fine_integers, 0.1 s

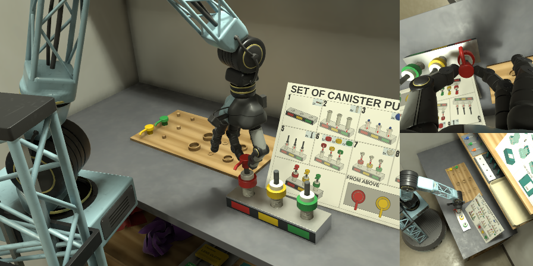R 367 -332 1003, 0 1 -100, 58 82 1, 25, tips 0 -25 175, 30 98 175, 0 23 178, -30 95 176. Camera -602 -660 1637, 80 37 -48, 37 -92 -10
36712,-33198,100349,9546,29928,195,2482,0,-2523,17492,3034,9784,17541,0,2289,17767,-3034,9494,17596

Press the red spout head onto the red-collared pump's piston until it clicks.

36635,-33146,100737,9551,29936,227,2445,0,-2623,17492,3034,9748,17558,0,2389,17767,-3034,9422,17576
